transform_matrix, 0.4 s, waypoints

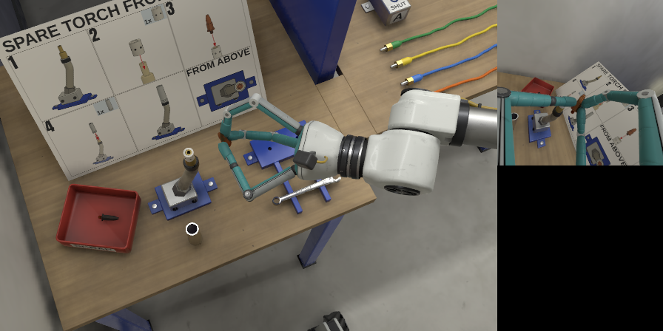R 519 55 240, 57 78 -24, 82 -57 7, 8, tips 0 -13 167, 7 5 166, -6 6 165. Camera 183 125 980, 34 -14 -93, -35 -94 1
matrix: 0.087 0.816 0.571 0.519 0.235 -0.574 0.784 0.055 0.968 0.066 -0.242 0.240; gripper: 0.008; thumb: 0.000 -0.013 0.167; index: 0.007 0.005 0.166; middle: -0.006 0.006 0.165

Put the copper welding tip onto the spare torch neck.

matrix: -0.083 0.797 0.598 0.539 -0.030 -0.602 0.798 0.104 0.996 0.048 0.074 0.232; gripper: 0.004; thumb: 0.000 -0.008 0.165; index: 0.008 0.003 0.165; middle: -0.008 0.004 0.165
